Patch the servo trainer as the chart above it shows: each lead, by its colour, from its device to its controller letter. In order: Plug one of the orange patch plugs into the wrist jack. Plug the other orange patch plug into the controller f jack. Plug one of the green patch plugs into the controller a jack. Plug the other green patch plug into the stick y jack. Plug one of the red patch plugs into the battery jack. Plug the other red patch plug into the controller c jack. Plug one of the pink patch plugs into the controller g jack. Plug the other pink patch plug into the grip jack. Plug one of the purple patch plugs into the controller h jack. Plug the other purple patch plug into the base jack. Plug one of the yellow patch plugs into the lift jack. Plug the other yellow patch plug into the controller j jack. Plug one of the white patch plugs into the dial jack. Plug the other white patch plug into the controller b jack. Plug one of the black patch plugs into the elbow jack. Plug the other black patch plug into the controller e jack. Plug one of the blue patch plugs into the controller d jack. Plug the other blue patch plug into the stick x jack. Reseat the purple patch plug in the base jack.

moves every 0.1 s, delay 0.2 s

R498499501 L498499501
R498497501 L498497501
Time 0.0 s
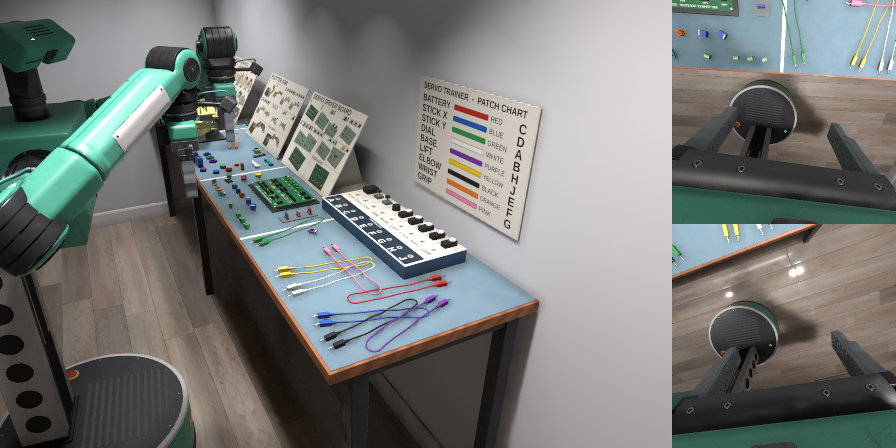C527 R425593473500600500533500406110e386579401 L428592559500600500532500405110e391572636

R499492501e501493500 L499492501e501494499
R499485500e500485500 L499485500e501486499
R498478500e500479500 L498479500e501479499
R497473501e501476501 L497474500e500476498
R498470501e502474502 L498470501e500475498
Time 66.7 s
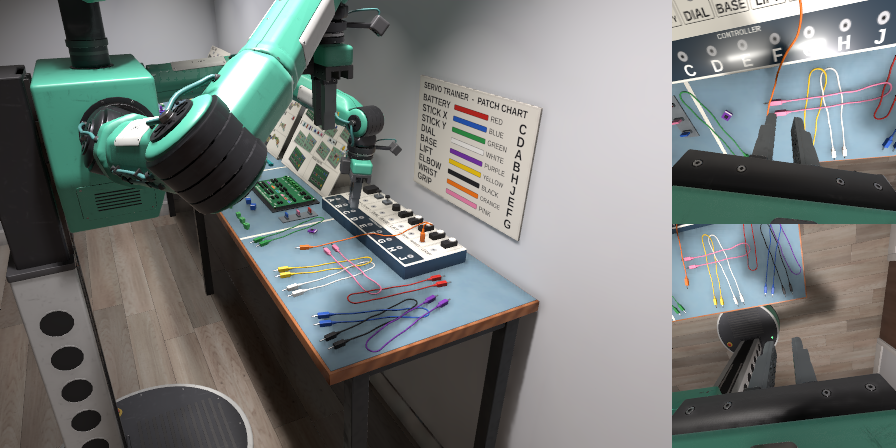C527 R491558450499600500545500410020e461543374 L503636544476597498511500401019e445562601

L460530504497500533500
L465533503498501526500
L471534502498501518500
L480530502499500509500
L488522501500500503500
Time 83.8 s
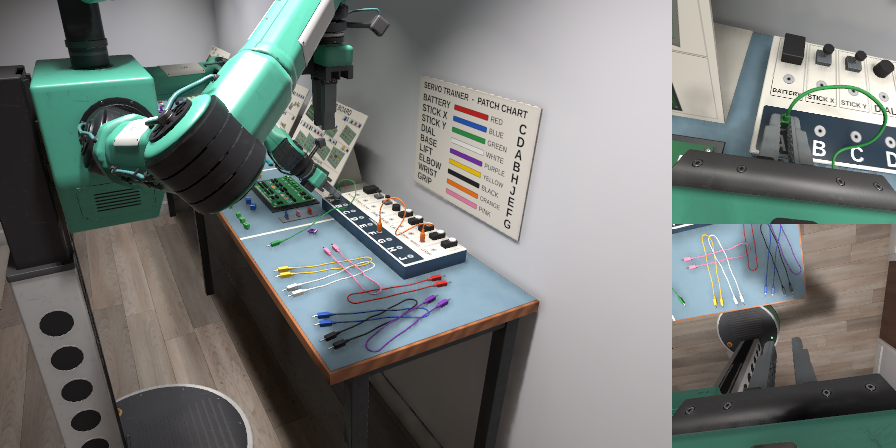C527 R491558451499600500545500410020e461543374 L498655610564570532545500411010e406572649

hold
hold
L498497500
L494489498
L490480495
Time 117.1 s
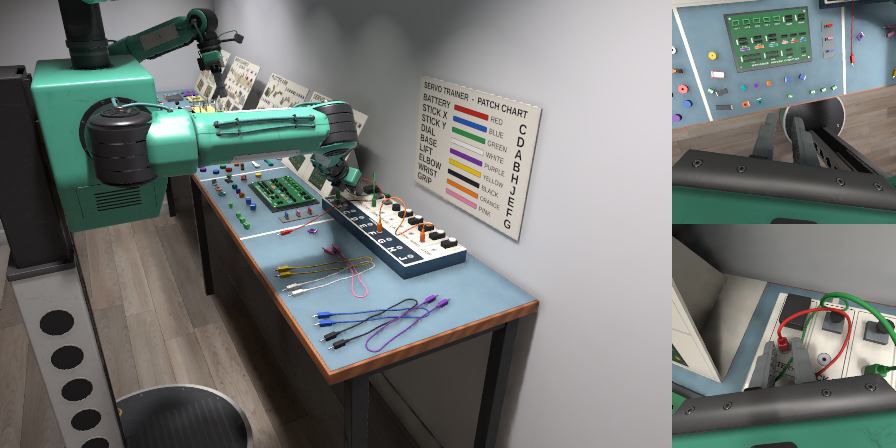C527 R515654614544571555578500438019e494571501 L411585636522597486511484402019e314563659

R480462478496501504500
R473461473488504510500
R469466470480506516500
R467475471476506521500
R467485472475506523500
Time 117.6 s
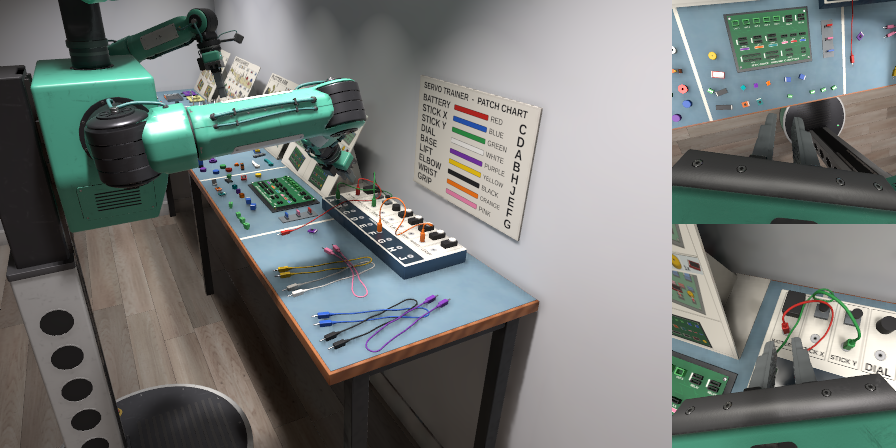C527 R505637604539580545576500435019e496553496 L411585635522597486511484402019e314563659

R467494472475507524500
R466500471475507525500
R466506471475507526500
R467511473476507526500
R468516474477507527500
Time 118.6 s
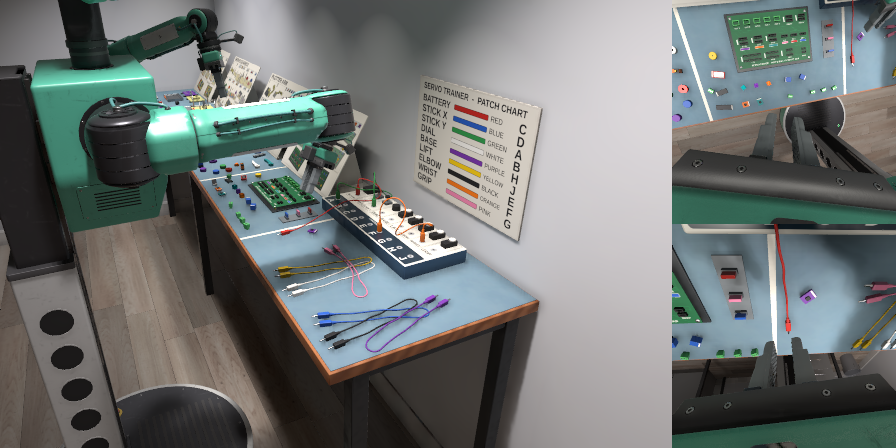C527 R473643578456584468558500419019e491574506 L411585636522597486511484402019e314563659

R487528488495502507500e493524505
R493520493
R497510497
hold
hold
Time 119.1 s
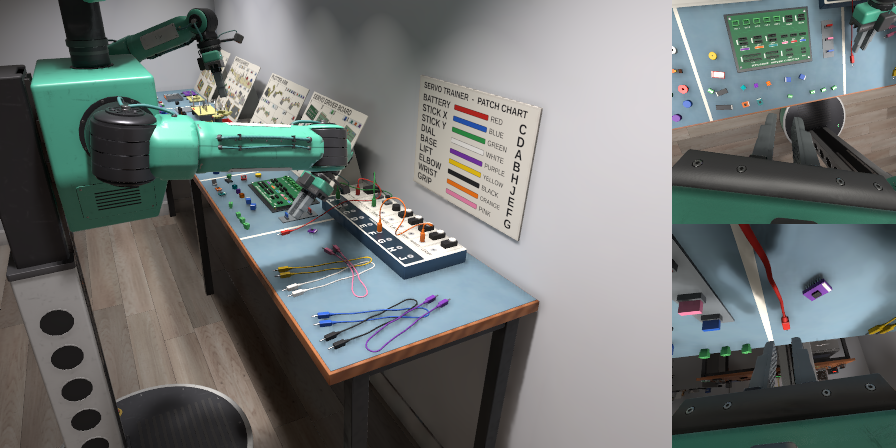C527 R466657572441571461555500416019e489586507 L411585636522597486511484402019e314563659

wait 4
R500499499
hold
hold
R495500494500501500500
R491503489
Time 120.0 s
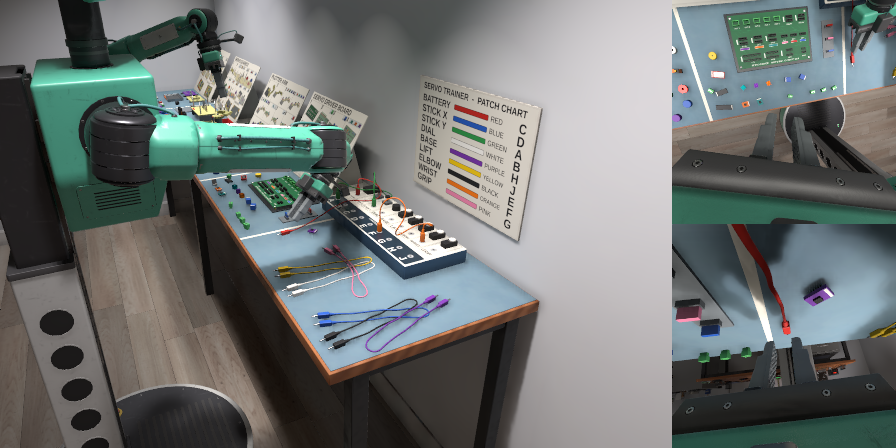C527 R466657572441571461555500417019e489585507 L411585636522597486511484402019e314563659

R490511488500502500500
R492517490500502500500
R493518493
R495513496
R497506498
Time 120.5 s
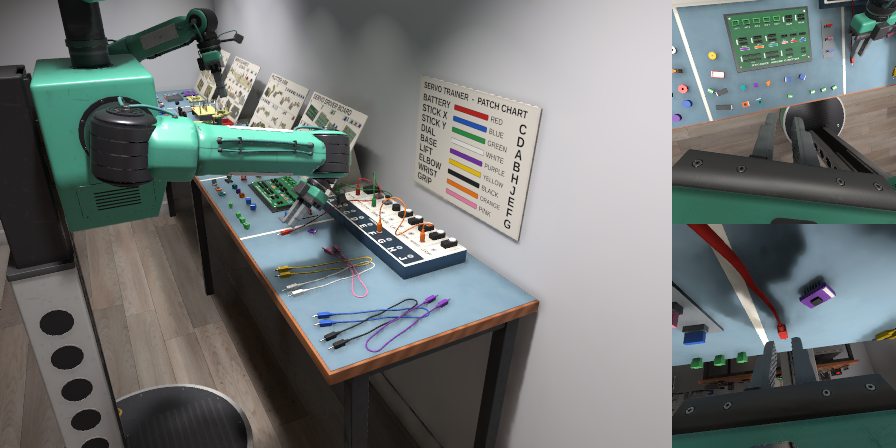C527 R462662568440571463553500415019e491589503 L411585636522597486511484402019e314563659

R499502498500500500481
hold
hold
hold
R500498499
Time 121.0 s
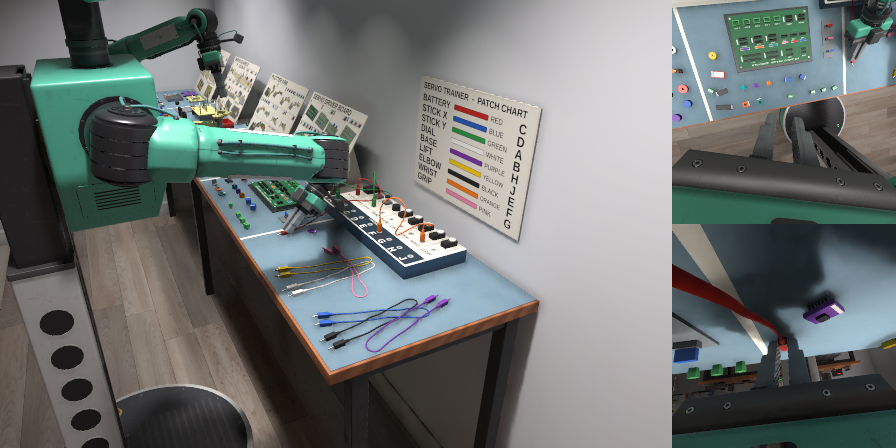C527 R462665568440571462553500415010e490590503 L411585636522597486511484402019e314563659

R499493499
R499486500
R499475501
R499465503
R500453505503501496500e508467498
R502446507506501491500e510456493
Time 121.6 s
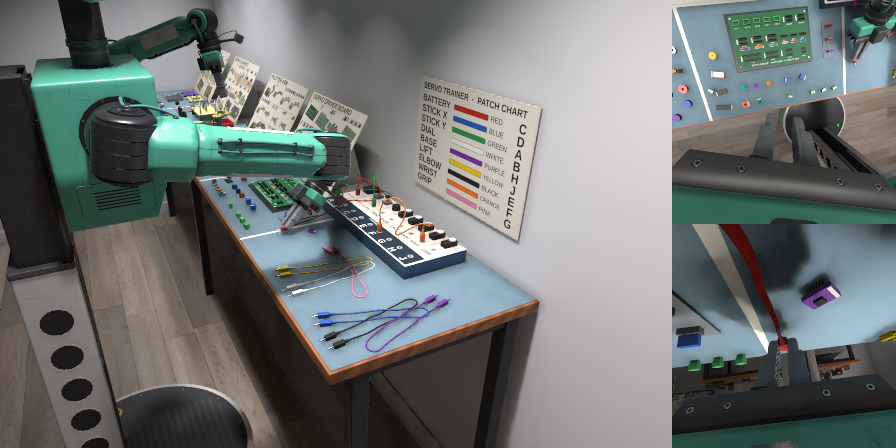C527 R462658568440571463553500415010e492585502 L411585636522597486511484402019e314563659

R508440509511501483500e511444490
R513440511514502478500e507438488
R520442514516502474500e503438487
R528449516516502473500e498444489
R537458517517502472500
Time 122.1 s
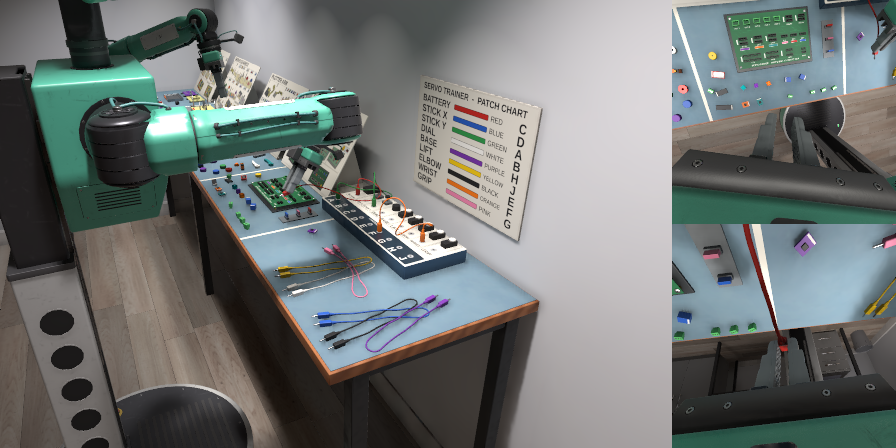C527 R465630573461589477551500414010e496556496 L411585636522597486511484402019e314563659

R545468517517502471500
R551480515516501472500
R553492513515501472500
R551509509515502472500
R546522507516502471500
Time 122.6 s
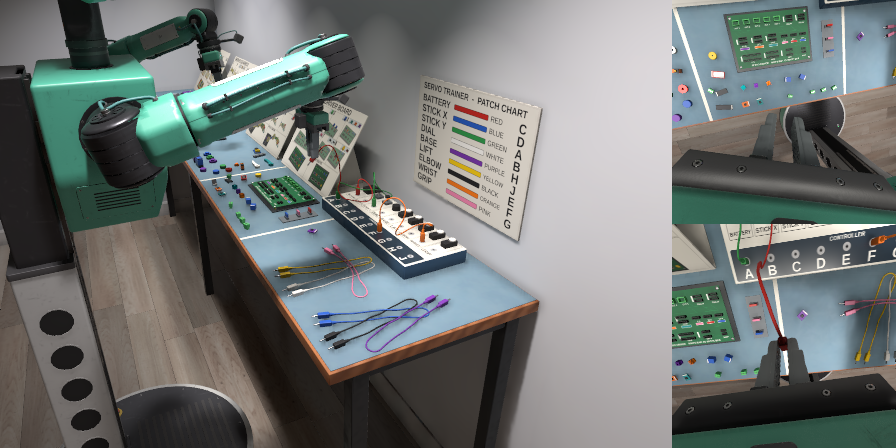C527 R487613582510599505548500412010e495537490 L411585636522597486511484402019e314563659

R536534503516501471500
R525542500514501473500
R514549498511501479500
R506550498508500486500
R502545498504500492500
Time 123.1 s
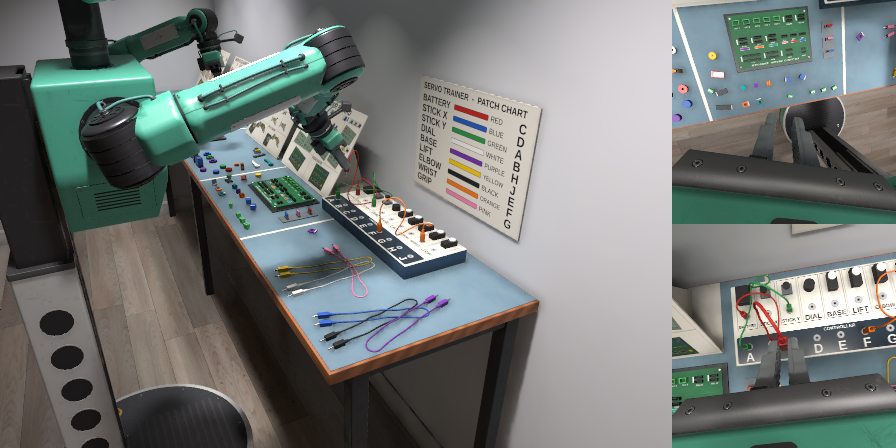C527 R507628585556578528545500411010e494540493 L411585636522597486511484402019e314563659

R500536498
R499525498
R498516498e499511506
R499507498
hold
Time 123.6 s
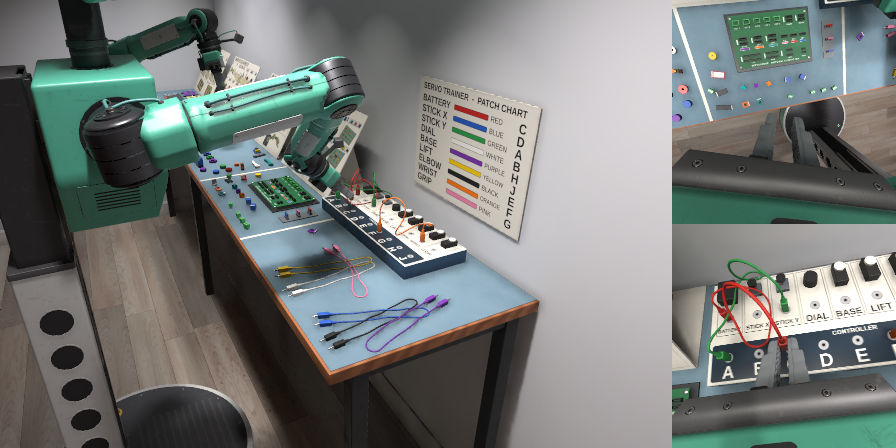C527 R508647585563571531545500411010e495553498 L411585636522597486511484402019e314563659

hold
R503501497
R506503497
R505504497501500500500
R502504498
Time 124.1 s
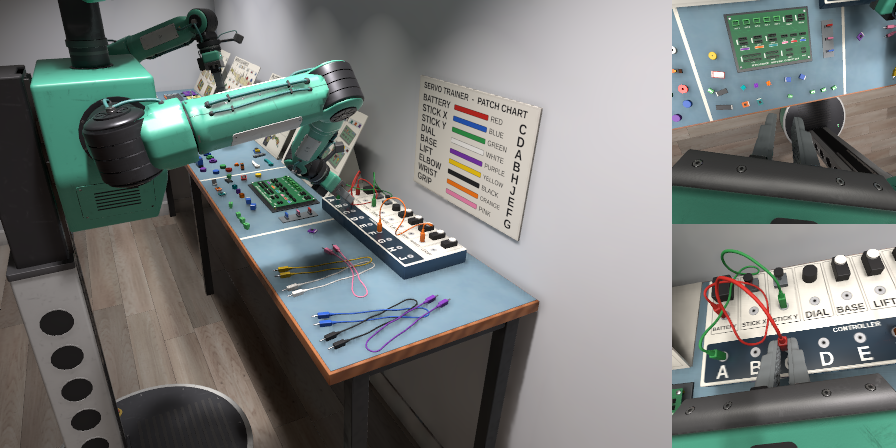C527 R509649585563571531545499411010e495553497 L411585636522597486511484402019e314563659

R499505499
R499507499
R499509499
R499512499
R499514499
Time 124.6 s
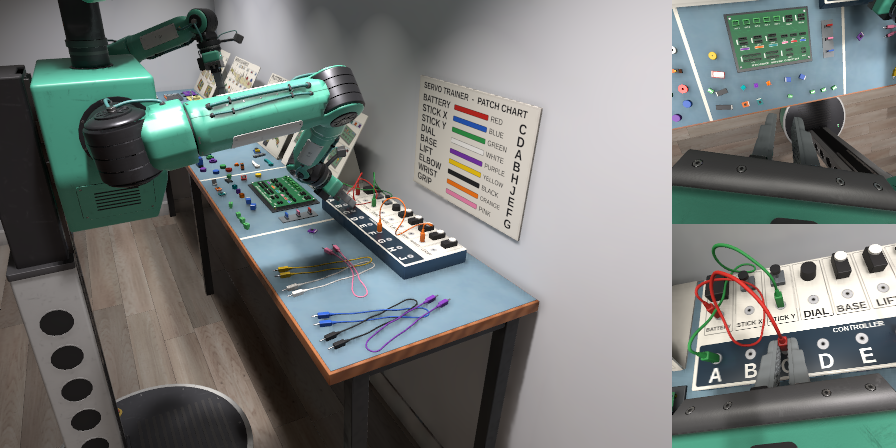C527 R510652585564570532545500411010e495556498 L411585636522597486511484402019e314563659

R500515499
R500512499
hold
R500507498
R499502498
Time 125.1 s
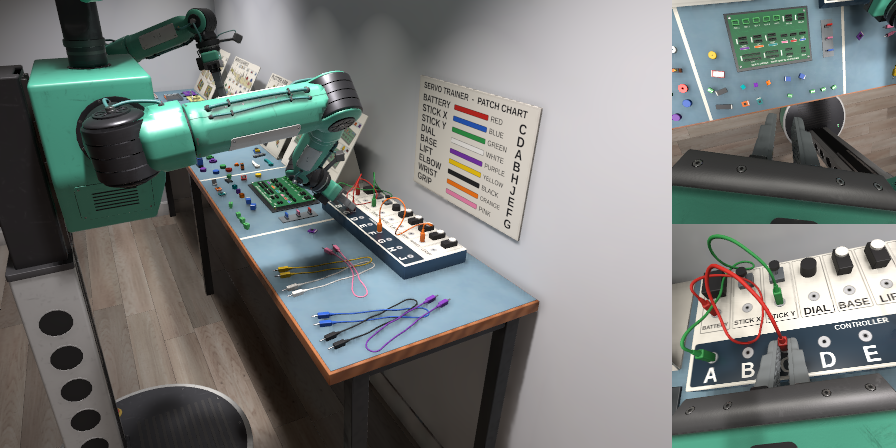C527 R510654585565569533545500410010e495558498 L411585635522597487511484402019e314563659

R499500498
hold
L498498498500500500500
hold
R499500499499500501514
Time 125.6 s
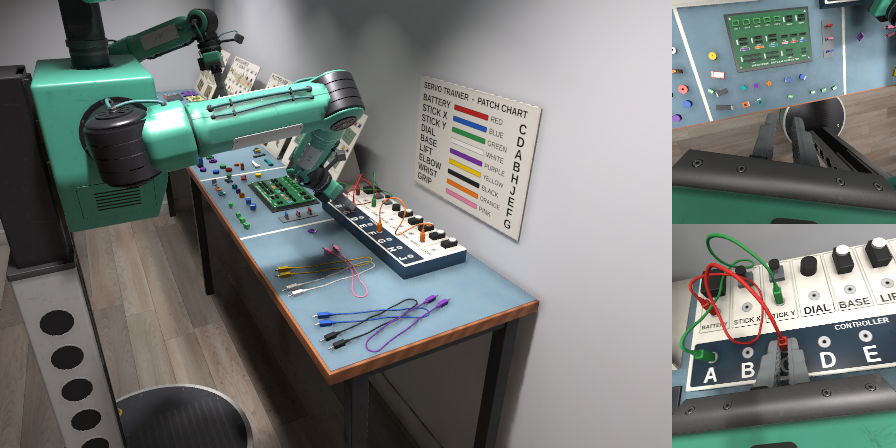C527 R510654585564570532545500411010e495557498 L411585636522597486511484402019e314563659

R499500499499500501509 L500499498
hold
hold
R499498498
R496490495
R492479492
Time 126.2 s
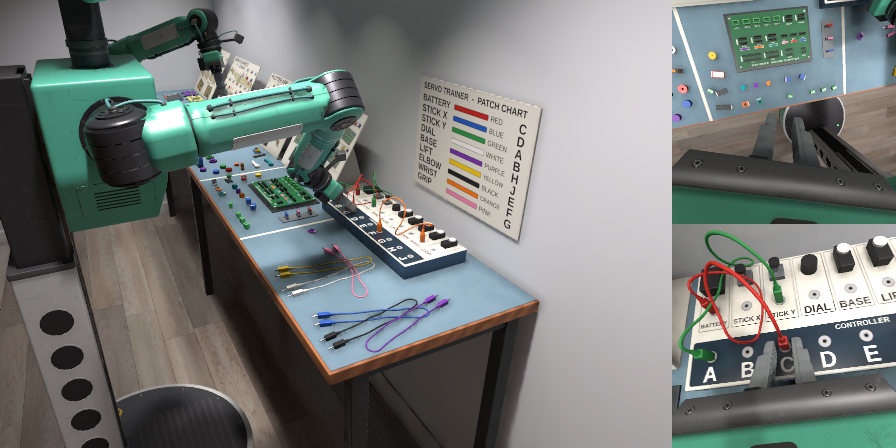C527 R510654585563571531545500411019e495557498 L411585636522597486511484402019e314563659

R488467486500502501500
R487461480498506504500
R490463474495513512500
R493468471493520519500
R496477471494524523500
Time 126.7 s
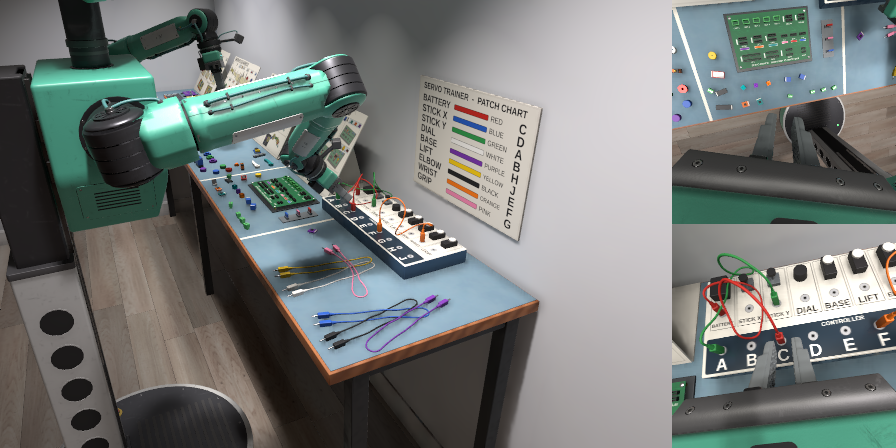C527 R505641578562574527540500408019e496545492 L411585636522597486511484402019e314563659

R497485473495526525500
R499491473497526525500
R499494472499525525500e510508473
R499498471502525525500
R498501472504525525500
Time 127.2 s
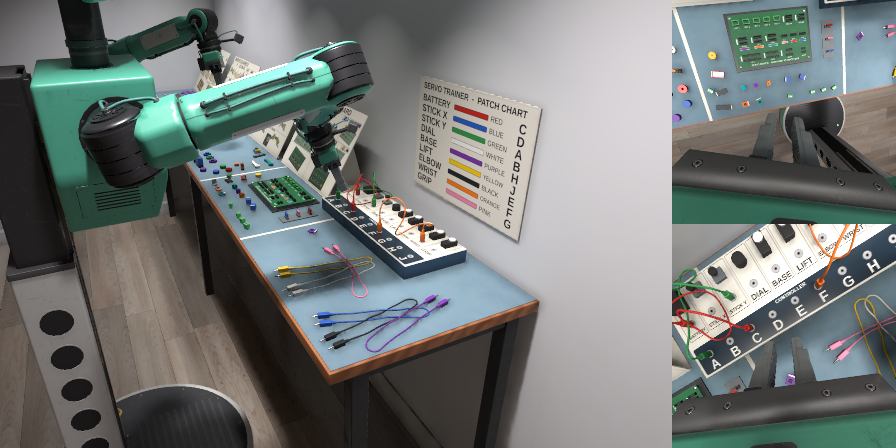C527 R503632564531595500498500400019e500543479 L411585636522597486511484402019e314563659

R499505472506525525500
R499507473508525524500
R499510474511525522500
R498512475513525521500
R498515476514525521500
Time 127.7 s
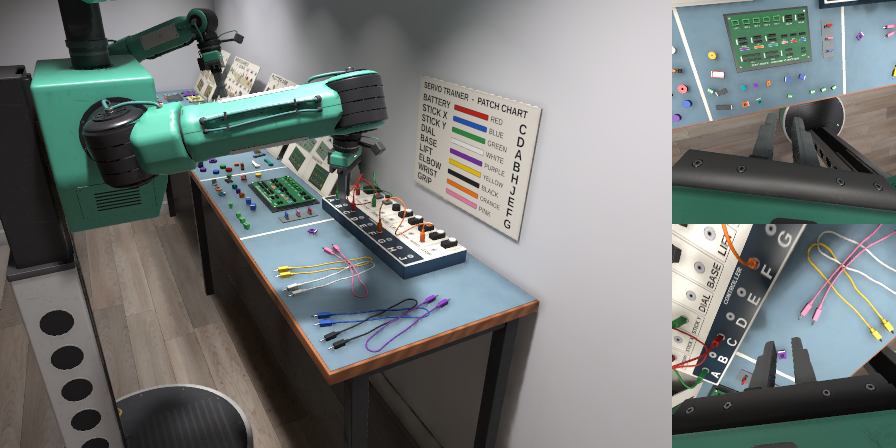C527 R502634551488599506455500411019e506555456 L411585636522597486511484402019e314563659

R497517478516524519500e496533445
R497520479518524517500e491532444
R497523481519523515500
R496529483517520512500
R496531487514516509500
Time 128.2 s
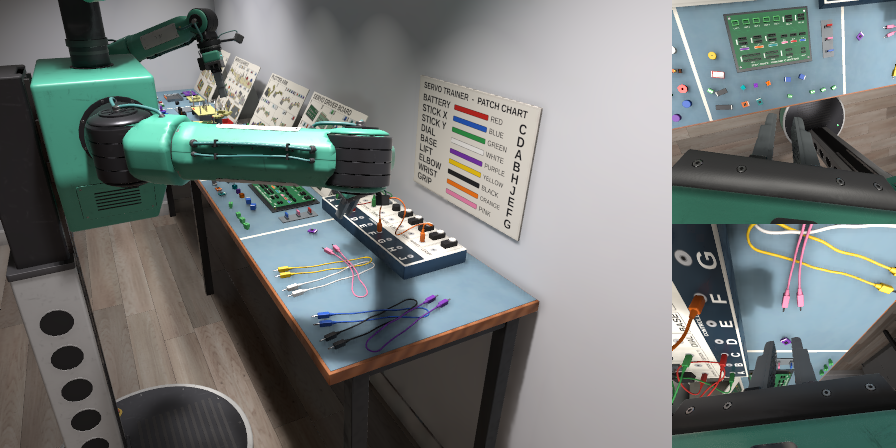C527 R501643540467584544421501439019e502572426 L411585636522597486511484402019e314563659

R496529494508510505500
R497523498504505502500
R498513501
hold
hold
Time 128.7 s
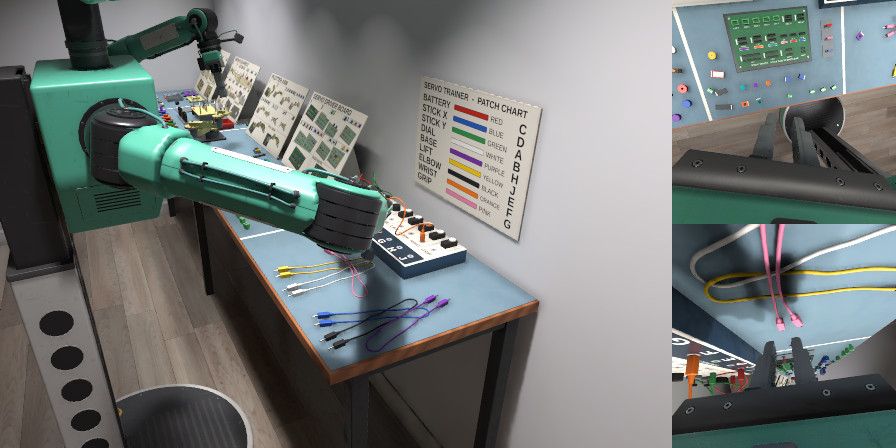C527 R499657536469571564410500457019e498584417 L411585636522597486511484402019e314563659

hold
R497503505500500500497
R495508511
R493515515500501500500
R493518514
R495517510
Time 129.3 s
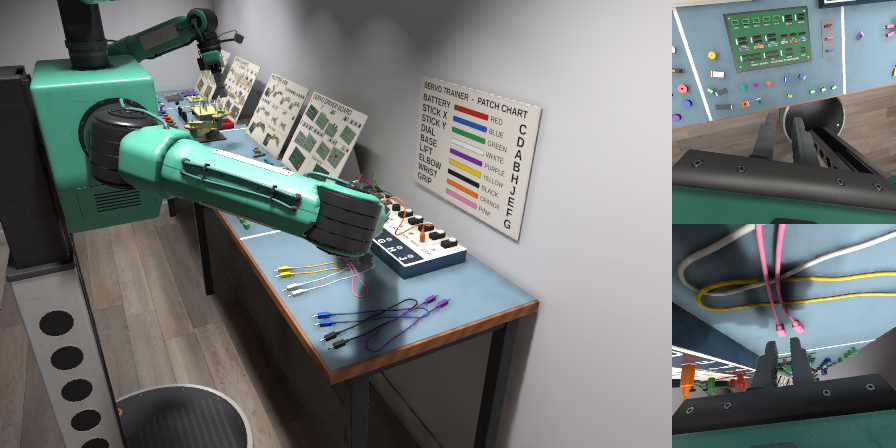C527 R498660539469571564410500457016e499586422 L411585636522597486511484402019e314563659

R497512506
R496512503
R495512502499500500484
R495512502
hold
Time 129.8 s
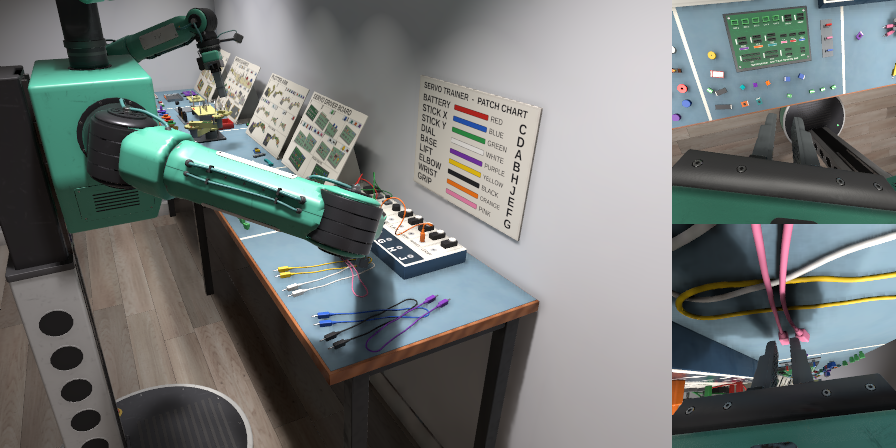C527 R498663543470570565409500458012e500588425 L411585635522597486511484402019e314563659

hold
R494510501
R495501501
R497489500498499499500e503488502
R502473500495494497500e507475509
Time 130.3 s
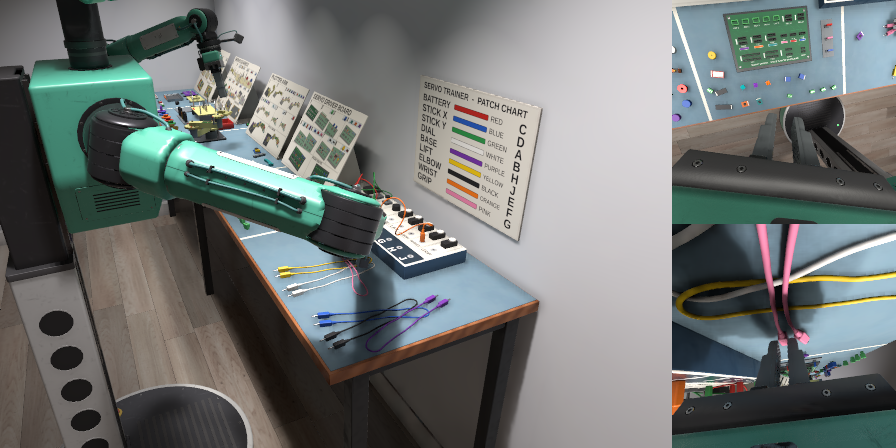C527 R498663543470570565409500458010e500588425 L411585635522597486511484402019e314563659

R509461499491489494500
R512463498485482491500
R513471497481477487500
R513476498481475484500
R513479498482475482500
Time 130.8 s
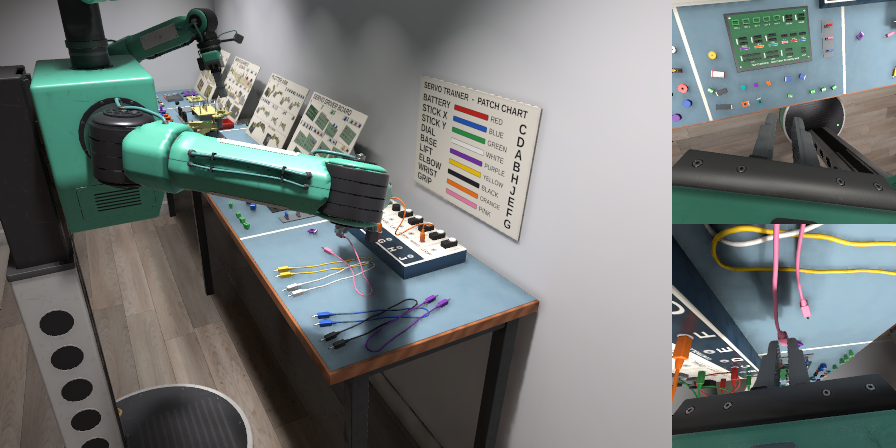C527 R501650543467582546419501441010e504572434 L411585636522597486511484402019e314563659

R513480497484475480500
R513481496485475479500
R514482496487474478500e498467532
R515483497489474477500
R516484497492475476500
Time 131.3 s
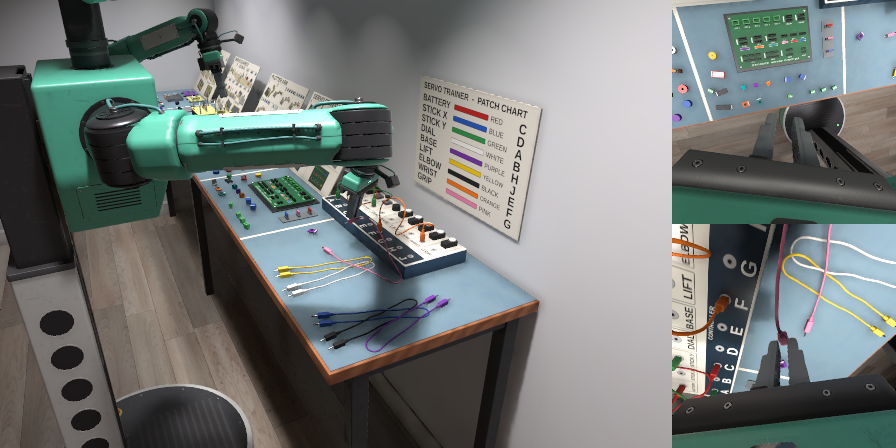C527 R508640542487599508453500412010e506555452 L411585636522597486511484402019e314563659

R517485496494475475500
R518486495497475475500
R518487496499475475500
R520490496501475475500
R521495496503475475500
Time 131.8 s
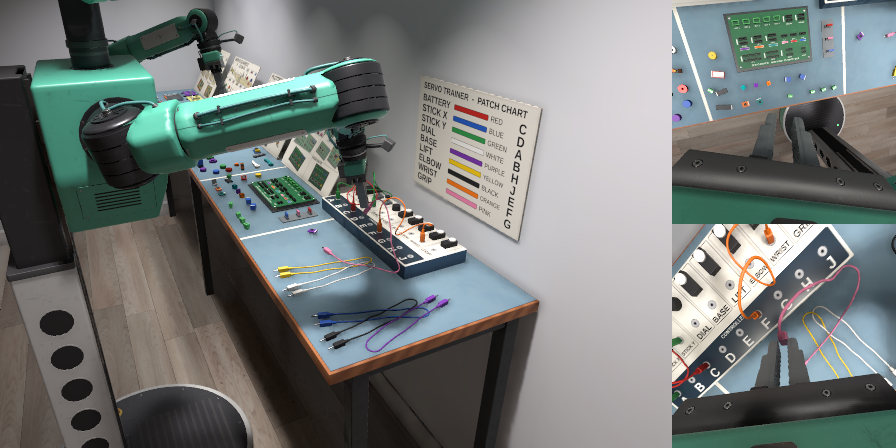C527 R517632541530596500497500400010e503543455 L411585636522597486511484402019e314563659

R524503497506475476500
R524512497507476478500e504523475
R520526498506483485500e507539478
R515536499504490491500
R509535500503496496500
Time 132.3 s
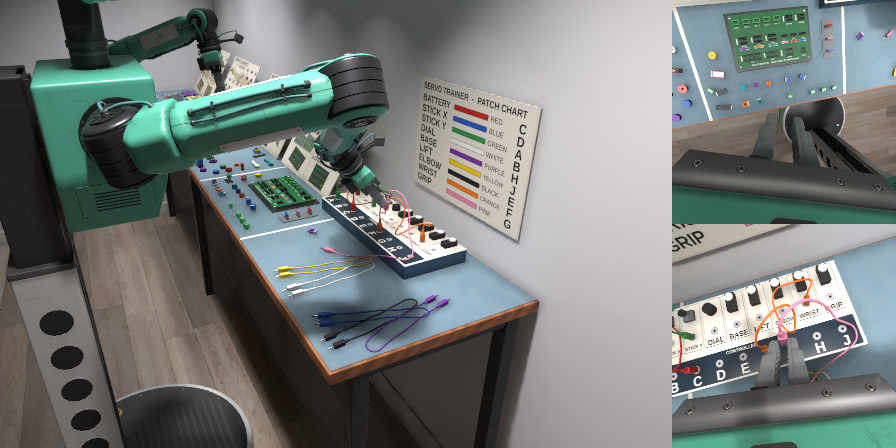C527 R529634540561575526540499408010e504549445 L411585636522597486511484402019e314563659

R503526500
R500513499
R499504499500500500500
R499500498
hold
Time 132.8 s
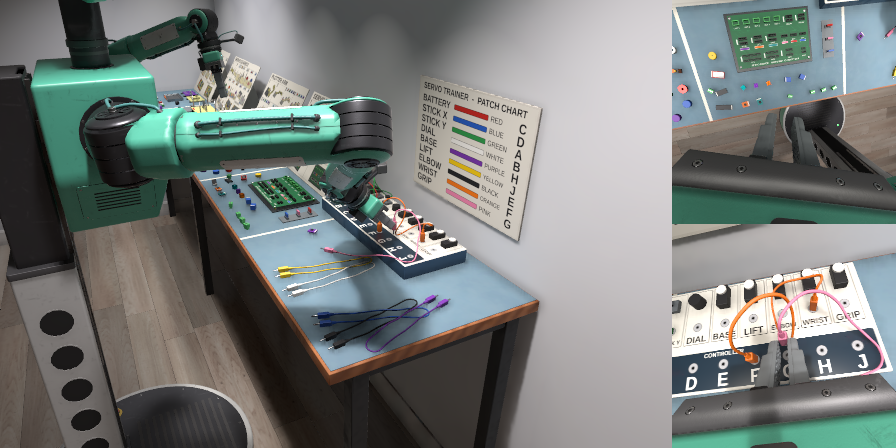C527 R533647540563571532545500410010e506559445 L411585636522597486511484402019e314563659

hold
hold
R496500498
R492501496
R492502496
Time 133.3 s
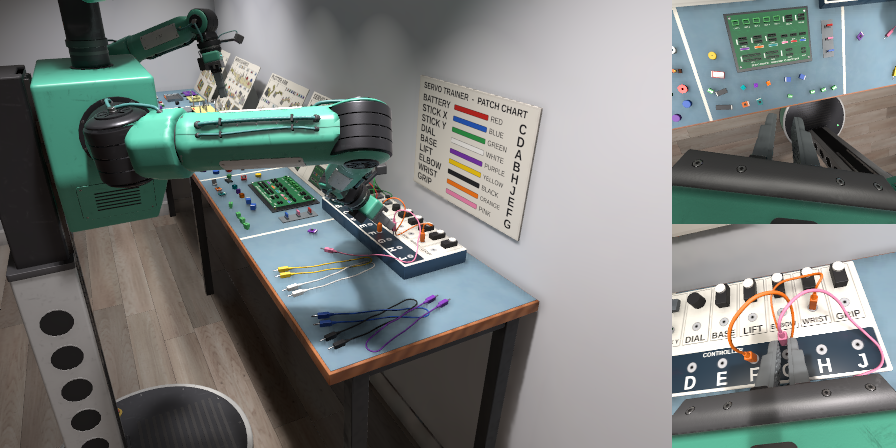C527 R532647540563571532545500411010e506559445 L411585636522597486511484402019e314563659

R495503497
R497504498
R498505498
R500506498
R500507499
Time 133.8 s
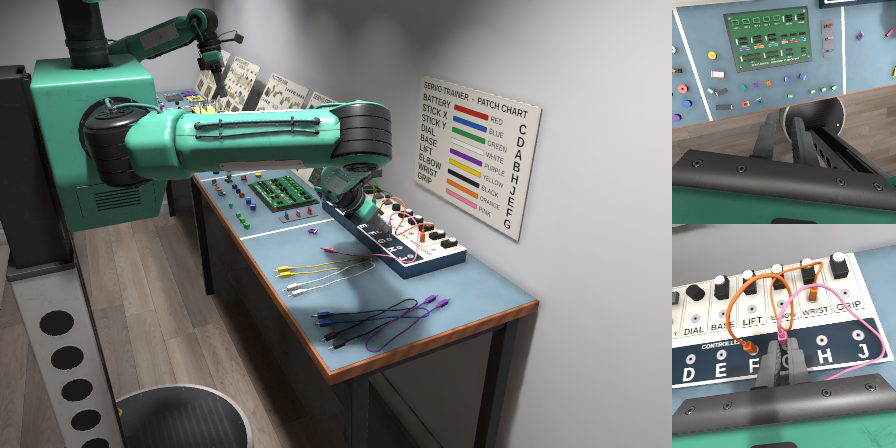C527 R530649539563571532545500411010e506560445 L411585636522597486511484402019e314563659

R499505499
hold
hold
hold
hold
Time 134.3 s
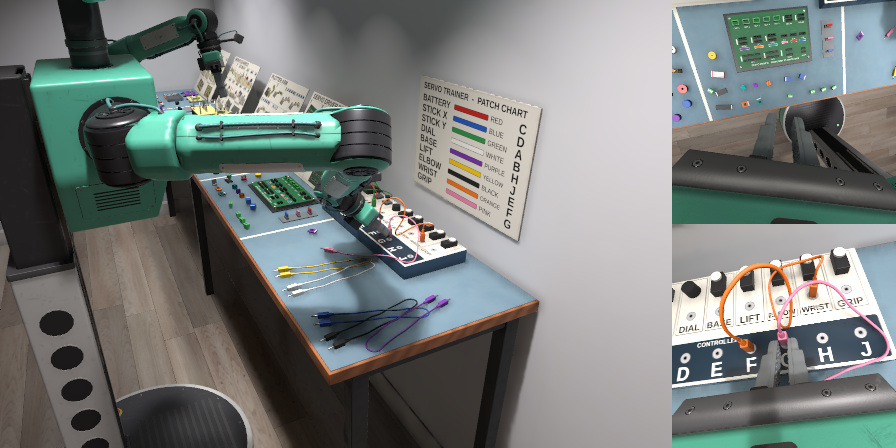C527 R530651539564570531544500410010e506562445 L411585636522597486511484402019e314563659

R499499499500500500514
R499499499500500500506
hold
hold
R501499499
R504500500
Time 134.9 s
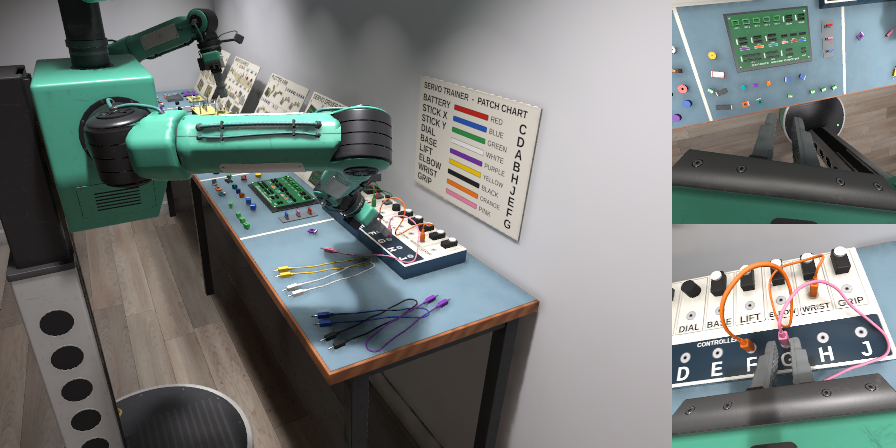C527 R530651539564571531545500410016e506562445 L411585636522597486511484402019e314563659

R507500501
R506500501
R502500500500500500484
hold
hold
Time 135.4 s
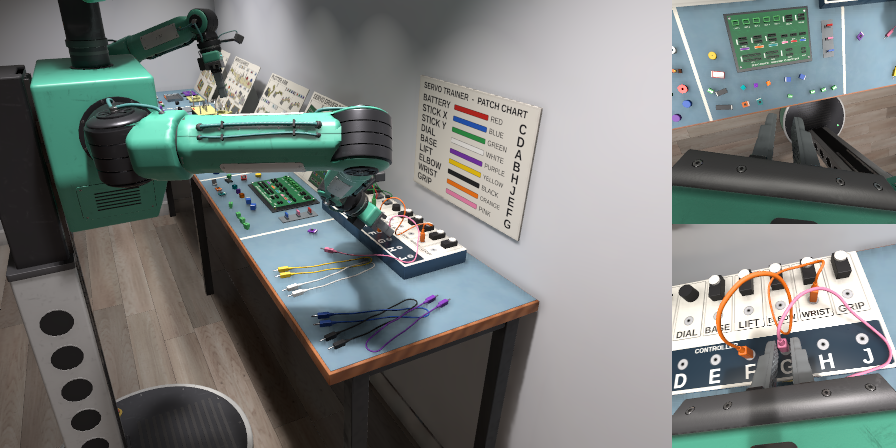C527 R532652540564571531544500410011e506562446 L411585636522597486511484402019e314563659

hold
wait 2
R499505499
R499510499
R499514499
R499516499
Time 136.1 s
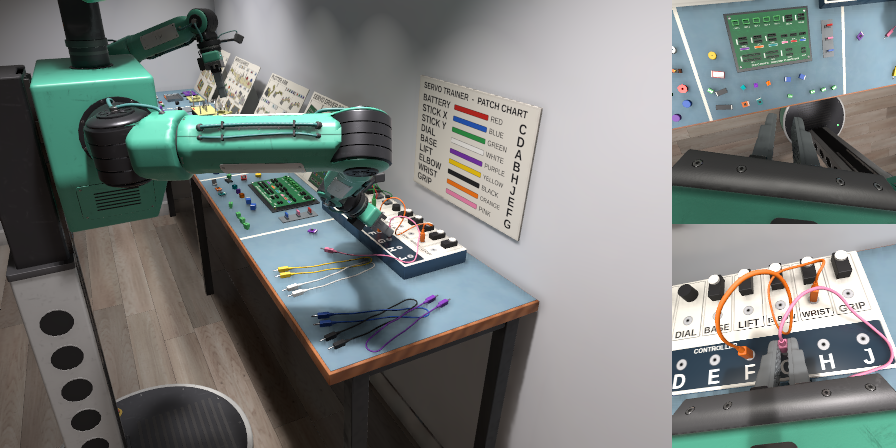C527 R532652540564570531544499410010e506563446 L411585636522597486511484402019e314563659

R499513498
R499512498
R499507498
R499502498
R499501498
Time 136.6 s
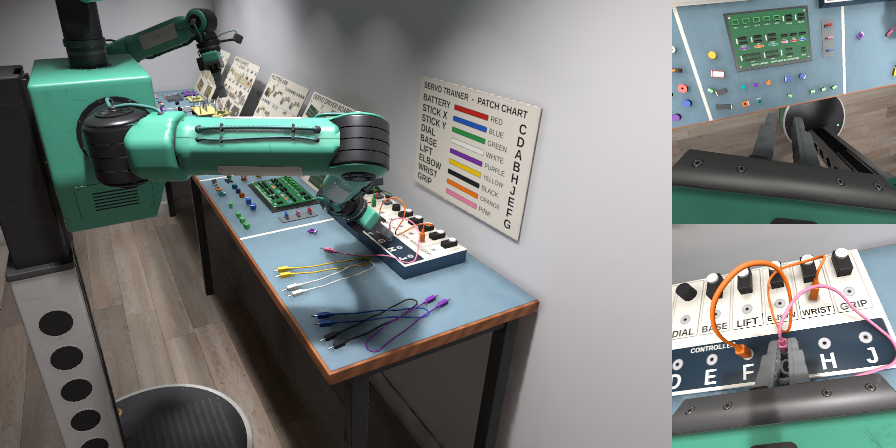C527 R532654540565569532544499410010e506565446 L411585636522597486511484402019e314563659

Re500496503
hold
hold
R499501499500500501515
R499501499500500501509
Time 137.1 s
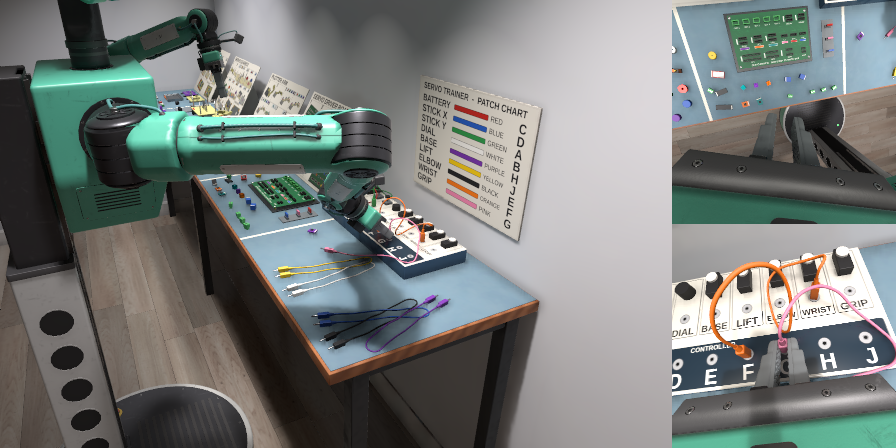C527 R532654540564570532544500410010e506563447 L411585636522597486511484402019e314563659

hold
hold
R498497498
R495489496
R491480494
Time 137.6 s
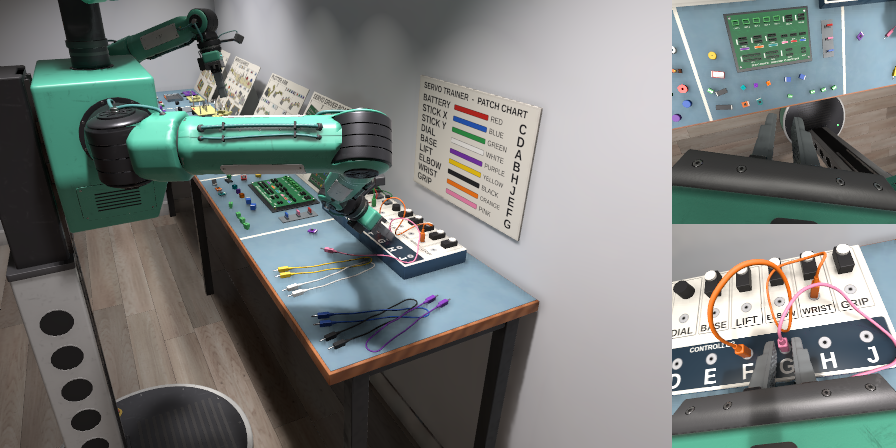C527 R532654540563571531544500410019e506563447 L411585636522597486511484402019e314563659

R485468493499501503500
R481461493497504506500
R480461495494510514500
R479468496491516522500
R479475498491518527500
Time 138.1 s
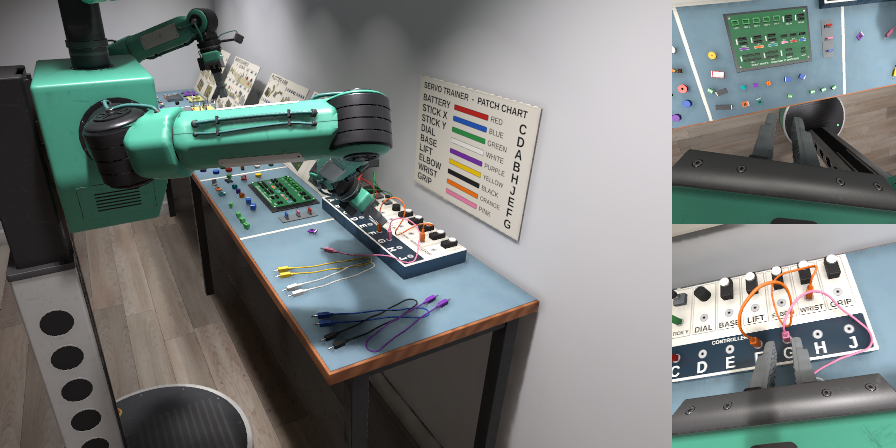C527 R524639537558578525539500408019e505551444 L411585635522597486511484402019e314563659

R477483499492519529500
R475492499494519530500
R474501499496519530500
R476510499498519531500e504519504
R479515499500518530500
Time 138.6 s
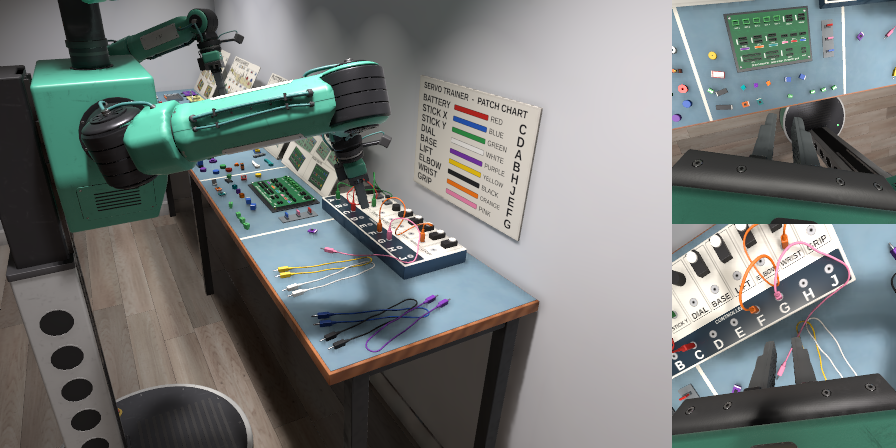C527 R512632537516599501507500400019e504547449 L411585636522597486511484402019e314563659

R482519499503518530500
R483521499505519529500
R486523498506519529500
R487524499507517527500
R488527499508515523500
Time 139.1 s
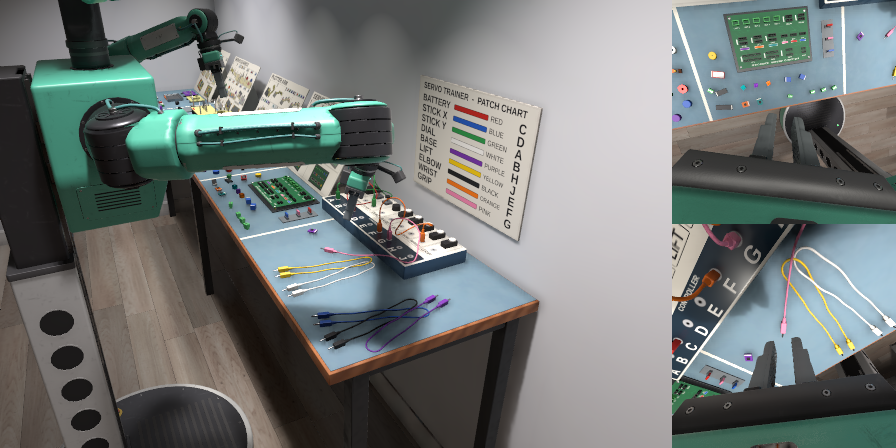C527 R503642537465593510474500404019e506563445 L411585636522597486511484402019e314563659

R488529500508512518500e497535489
R491527500505508511500
R494521500503504505500
R496512500
hold
